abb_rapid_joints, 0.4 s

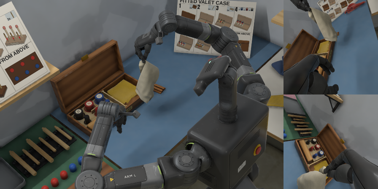R joints 105 35 -64 92 82 -88 27, 534 -108 323, 0 0 -100, 86 51 0, 0, tips 14 46 125, 26 47 125, 7 49 127, -10 43 56, -22 41 51. L joints 100 60 -81 120 95 -63 6, 429 157 182, 0 1 -100, -57 82 1, 33, tips 15 -23 124, 24 -71 125, 7 -70 125, -10 -40 66, -21 -39 59. Torso joints 231. Base. Camera -484 926 1496, 51 -51 -69, -73 -68 -5
T_ROB_R: MoveAbsJ [105.3,34.9,-64.2,92.4,82.4,-87.7,26.7], vmax, fine, tool0;
T_ROB_R: g_MoveTo 0.0;
T_ROB_R: Set_thumb [13.8,46.0,124.6];
T_ROB_R: Set_index [26.0,46.7,124.5];
T_ROB_R: Set_middle [6.8,49.4,126.9];
T_ROB_R: Set_ring [-10.0,43.3,55.9];
T_ROB_R: Set_little [-21.7,41.4,51.1];
T_ROB_L: MoveAbsJ [100.3,60.5,-81.2,120.1,94.6,-63.4,6.0], vmax, fine, tool0;
T_ROB_L: g_MoveTo 32.5;
T_ROB_L: Set_thumb [15.2,-23.0,124.4];
T_ROB_L: Set_index [23.9,-70.6,125.2];
T_ROB_L: Set_middle [6.7,-70.4,125.2];
T_ROB_L: Set_ring [-10.0,-40.3,66.2];
T_ROB_L: Set_little [-21.1,-39.3,59.3];
Set_torso [230.5];
Set_base [0.0,0.0,0.0];

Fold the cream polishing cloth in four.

T_ROB_R: MoveAbsJ [104.1,34.7,-61.4,93.0,88.1,-87.3,16.9], vmax, fine, tool0;
T_ROB_R: g_MoveTo 0.1;
T_ROB_R: Set_thumb [18.5,75.5,110.0];
T_ROB_R: Set_index [18.5,33.8,118.6];
T_ROB_R: Set_middle [4.0,33.2,116.9];
T_ROB_R: Set_ring [-10.1,43.6,55.6];
T_ROB_R: Set_little [-21.1,40.6,51.8];
T_ROB_L: g_MoveTo 32.4;
T_ROB_L: Set_thumb [15.4,-23.0,124.4];
T_ROB_L: Set_index [23.7,-71.4,124.9];
T_ROB_L: Set_middle [6.4,-70.8,125.1];
T_ROB_L: Set_ring [-10.0,-40.1,66.3];
T_ROB_L: Set_little [-20.7,-39.3,59.5];
Set_base [-0.1,0.0,0.0];
